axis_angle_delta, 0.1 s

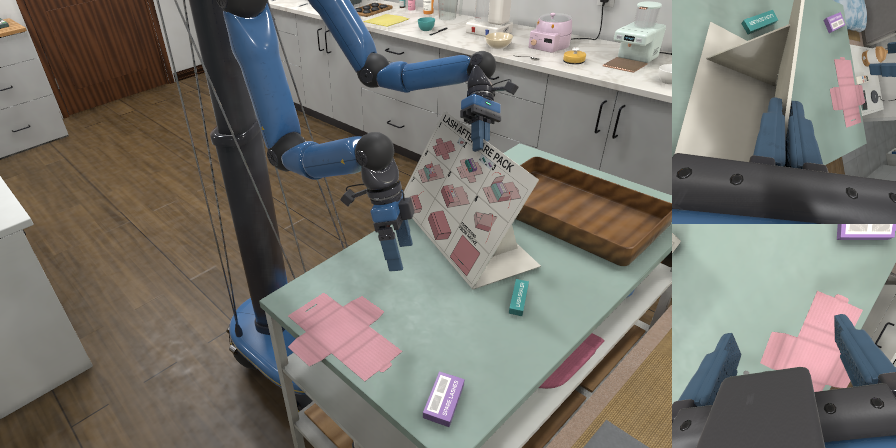R 461 -461 194, 25 -16 -96, -2 -99 16, 94. L 595 -82 253, 9 -76 -65, -72 -50 48, 7. Base. Camera 625 -1322 897, -27 77 -58, 96 27 -8

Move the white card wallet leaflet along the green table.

right position: 0.0 0.0 0.0
left position: 0.8 0.5 -0.3; rotation: -0.93 0.31 0.20 0.1; gripper: 0.0
base: 0.0 0.0 0.0
